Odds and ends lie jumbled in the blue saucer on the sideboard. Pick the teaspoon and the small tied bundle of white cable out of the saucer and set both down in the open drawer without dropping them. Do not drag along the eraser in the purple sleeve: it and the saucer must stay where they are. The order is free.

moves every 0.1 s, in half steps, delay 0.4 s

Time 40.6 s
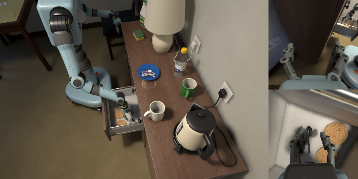C555 R472814402526593475417509446044e392715425 L456764625559531426423495436104e361709630

R500450500e495458498 L497452499e496458500
R500456500e498458501 L500458500e501458497
R500460500e501458502 L500460500e503460497
R498460501e499460503 L500458500e501460497
R498460501e499460503 L500460500e501460497
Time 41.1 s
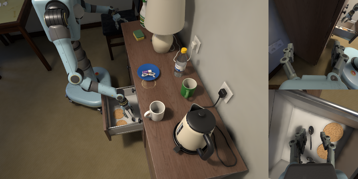C555 R473803402526593476417509446044e391707425 L456752625559531426423495436104e361700630

R498460501e498460501 L500460500e501460497
R500462500e501460502 L500460500e501460497
R499462498e503460501 L498462501e503460497
R499460498e501458502 L498460501e501460497
R500458500e498458501 L500458500e501458497
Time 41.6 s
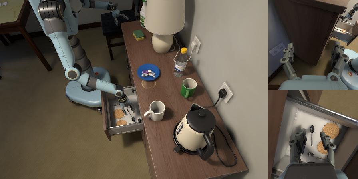C555 R472791402526593475417509446044e391694425 L456740625559531426423495436104e361687630

R498458501e498458501 L500458500e501458497
R498460501e501458502 L500460500e501458497
R499462498e501458502 L500460500e503458497
R500460500e501458502 L500460500e501460497
R500460500e501460502 L498460501e501460497
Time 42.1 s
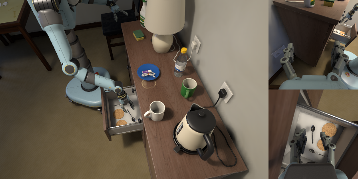C555 R472780402526593476417509446044e391682425 L456729625559531426423495436104e362676629

R498460501e500460500 L497460499e499460498
R497460499e500460500 L499460498e501460497
R499464498e503460503 L500464500e505460496
R500474500e510462509 L500474500e511462496
R501484502e507476508 L500486500e509476496
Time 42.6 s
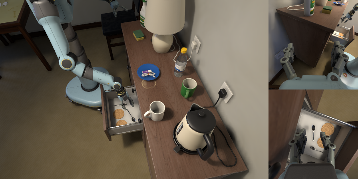C555 R472769402526593475417509446044e391671426 L456718625559531426423495436104e362665629

hold
hold
hold
hold
hold
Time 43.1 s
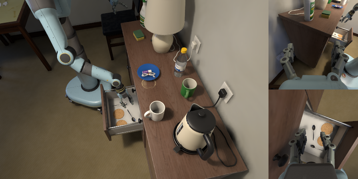C555 R472763402526593475417509446044e393664427 L456713625559531426423495436104e364657628

R498474505500504500503
R497446514501506502509
R495422521501510502500
R494408524501512502506
R493400526501512504500
R493398526501512504506
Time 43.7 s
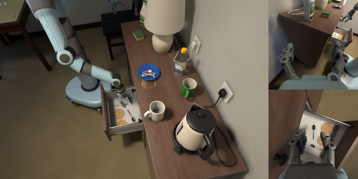C555 R472760403525593475416509447050e389664425 L456713625559531426423495436104e364657628

R495398526501512504500
R495398526501512504506
R495398527501514504500
R498400529499514503506
R505400530499512503500
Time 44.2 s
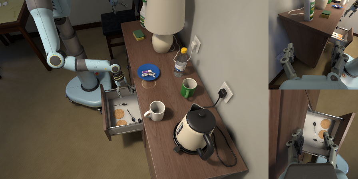C555 R470734410521594473410508456064e381659415 L456713625559531426423495436104e364657628

R515402533500512504506
R532412539500512504500
R553426544499514503506
R573448545501514502500
R585470545501514502506
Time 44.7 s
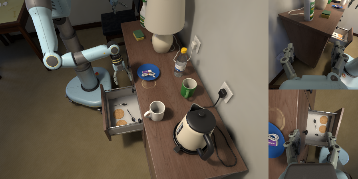C555 R470707418516594471406506467078e386655410 L456713625559531426423495436104e364657628

R594488544499512503500
R597502540499512503504
R595518535498512501500
R585530526498510501500
R558538512497508499500
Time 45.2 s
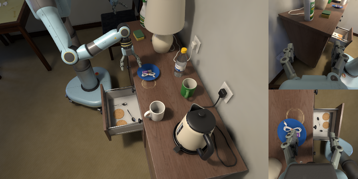C555 R487693429510595470402504479093e410661432 L456713625559531426423495436104e364658628

R530538499499506498500
R509524495
hold
hold
hold
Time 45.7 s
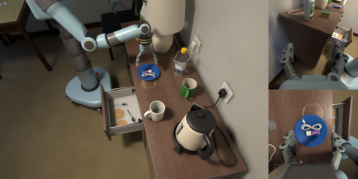C555 R508700436504595468401501489097e427656447 L456713625559531426423495436104e364657628

R500524494496498500500
R499546487493496498500
R501552485496496500500
R503544484497498499500
R502534489
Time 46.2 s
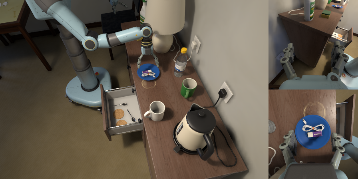C555 R509702435505595468401502489097e426656448 L456713625559531426423495436104e364657628

R500524494
R500512496
hold
hold
R498498501500500500483
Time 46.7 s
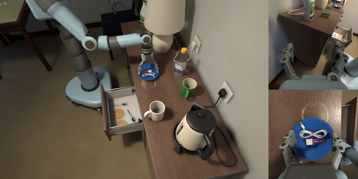C555 R509714431506593465401501487097e426657448 L456713625559531426423495436104e364657628

hold
R500500500
hold
hold
hold
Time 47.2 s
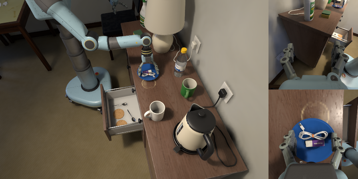C555 R509715431506593465401502487090e426657448 L456713625559531426423495436104e364657628

hold
R500500500500500500490
hold
hold
hold
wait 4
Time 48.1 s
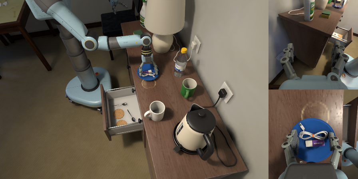C555 R509715431506593465401502487086e426657448 L456713625559531426423495436104e364657628

R500484500
R497464499
R489444498500498500500
R476436498501494502500
R452452499502482506500
R432476500505470509500
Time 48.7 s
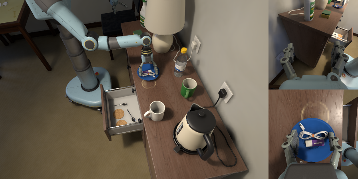C555 R509713431506593465401502487086e425657447 L456713625559531426423495436104e364657628

R421492500508466510500
R418498499508464510500
R418502499505462509500
R418504499505462509500
R419508501507464508500
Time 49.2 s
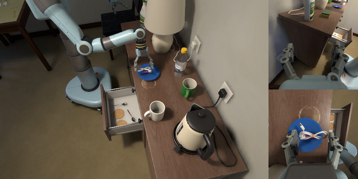C555 R497701431509595469404499471086e412662437 L456713625559531426423495436104e364657628

R421516500507464506500
R427532500506462504500
R438548500506462504500
R456562502506462504500
R473572502505462502500
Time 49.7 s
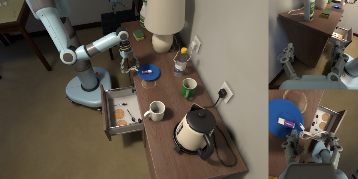C555 R476702431512597477420496440086e391662422 L456713625559531426423495436104e364657628

R485578501504462500500
R494578502504462500500
R499578503504462500500
R501578502504462499500
R501578502503462497500
